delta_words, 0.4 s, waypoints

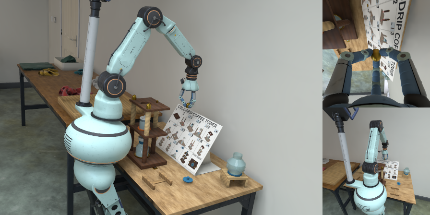R 201 516 1745, 1 100 0, 100 -1 -3, 17, tips 0 -17 145, 15 8 145, -14 8 145. Base. Camera 839, 3 30 95, 100 -9 0

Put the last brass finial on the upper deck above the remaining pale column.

R down 57 near 1 tipaway 0 close 15t500512494i486490492m514490492 B500500500
